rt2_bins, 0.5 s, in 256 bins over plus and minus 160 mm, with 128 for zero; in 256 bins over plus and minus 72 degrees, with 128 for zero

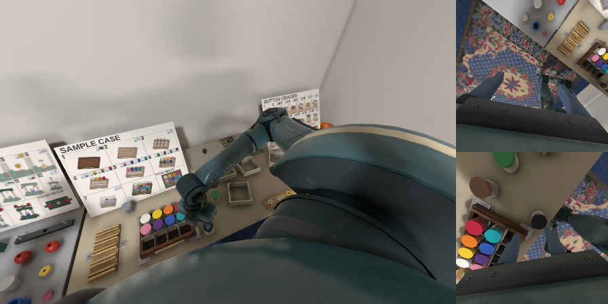R 311 -148 865, 0 0 -100, -92 -40 0, 48. L 373 338 1128, 0 0 -100, 0 -100 0, 110. Base. Head -45 43. Camera 88 -59 1406, 52 -52 -68, -71 -71 0

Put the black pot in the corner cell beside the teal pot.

0 120 119 117 128 128 128 143 128 128 128 128 128 128 0 128 128 128 128 128
